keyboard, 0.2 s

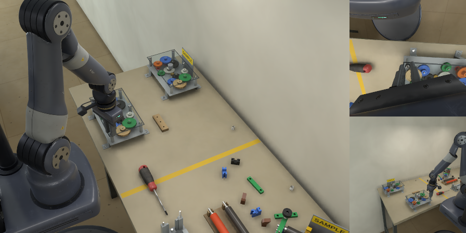R -230 998 955, 0 100 -1, -73 1 68, 16. Base. Camera 1907, 0 70 72, 100 1 0

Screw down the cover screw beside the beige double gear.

> x16
